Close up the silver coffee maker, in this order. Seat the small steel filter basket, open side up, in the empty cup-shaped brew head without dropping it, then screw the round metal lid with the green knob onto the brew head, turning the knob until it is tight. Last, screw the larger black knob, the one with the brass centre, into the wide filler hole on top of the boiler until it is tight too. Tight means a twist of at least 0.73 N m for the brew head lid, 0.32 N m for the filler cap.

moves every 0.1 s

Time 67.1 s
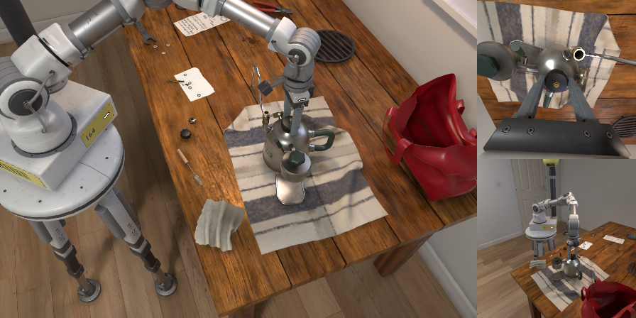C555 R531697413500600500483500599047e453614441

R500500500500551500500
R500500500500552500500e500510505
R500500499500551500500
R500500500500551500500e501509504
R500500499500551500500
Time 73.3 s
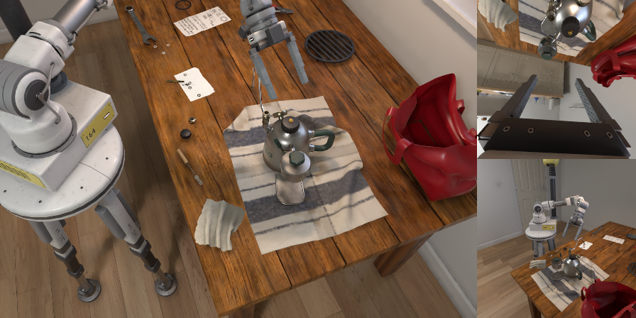C555 R527660408540571441583500556080e421626472

done
